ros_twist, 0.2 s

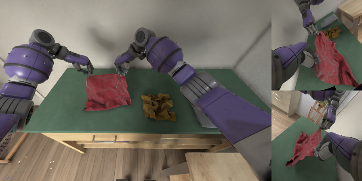R 527 68 351, 0 1 -100, 13 99 1, 0, tips 14 46 121, 16 58 125, 4 50 122, -13 51 122. L 529 271 347, 1 -1 -100, -34 94 -1, 0, tips 13 -57 118, 21 -50 123, 3 -55 124, -12 -51 122. Base. Head 0 49. Camera 90 0 718, 66 0 -75, 0 -100 0

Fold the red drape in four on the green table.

right_twist: {linear: {x: -0.056, y: 0.002, z: 0.063}, angular: {x: 0.07, y: 0.00, z: -0.07}}
right_gripper: {position: 0.000}
right_thumb: {thumb_x: 0.000, thumb_y: 0.000, thumb_z: 0.000}
right_index: {index_x: 0.000, index_y: 0.000, index_z: 0.000}
right_middle: {middle_x: 0.000, middle_y: 0.000, middle_z: 0.000}
right_ring: {ring_x: 0.000, ring_y: 0.000, ring_z: 0.000}
left_twist: {linear: {x: -0.060, y: 0.001, z: 0.064}, angular: {x: -0.15, y: -0.07, z: 0.25}}
left_gripper: {position: 0.000}
left_thumb: {thumb_x: 0.000, thumb_y: 0.000, thumb_z: 0.000}
left_index: {index_x: 0.000, index_y: 0.000, index_z: 0.000}
left_middle: {middle_x: 0.000, middle_y: 0.000, middle_z: 0.000}
left_ring: {ring_x: 0.000, ring_y: 0.000, ring_z: 0.000}
cmd_vel: {linear: {x: 0.000, y: 0.000}, angular: {z: 0.00}}
head: {pan: 0.00, tilt: 0.00}
